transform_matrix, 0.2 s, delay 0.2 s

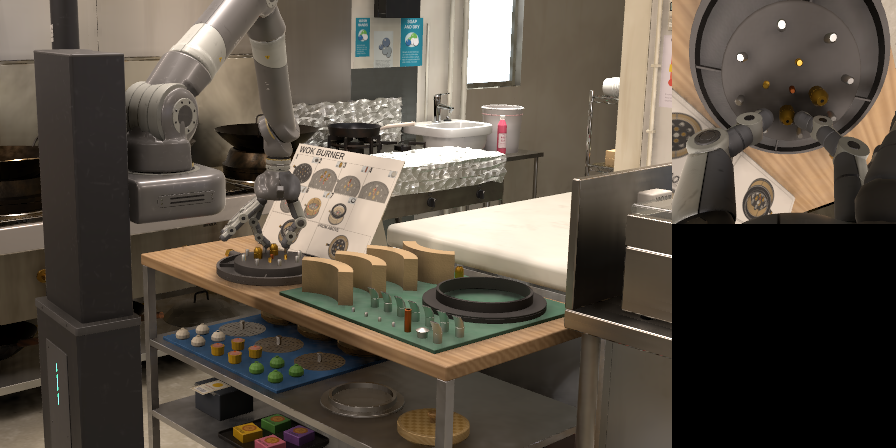R 499 302 76, -3 2 -100, -86 51 3, 25, tips 0 -25 176, 30 125 157, 0 23 178, -30 125 157. Camera -743 -1751 632, 56 80 -21, 82 -57 1
matrix: -0.506 -0.862 -0.028 0.499 -0.863 0.505 0.017 0.302 0.000 0.033 -0.999 0.076; gripper: 0.025; thumb: 0.000 -0.025 0.176; index: 0.030 0.125 0.157; middle: 0.000 0.023 0.178; ring: -0.030 0.125 0.157

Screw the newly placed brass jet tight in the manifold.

matrix: 0.213 -0.976 -0.049 0.499 -0.977 -0.212 -0.013 0.302 0.002 0.051 -0.999 0.074; gripper: 0.013; thumb: 0.000 -0.019 0.175; index: 0.030 0.122 0.159; middle: 0.000 0.014 0.176; ring: -0.030 0.123 0.159
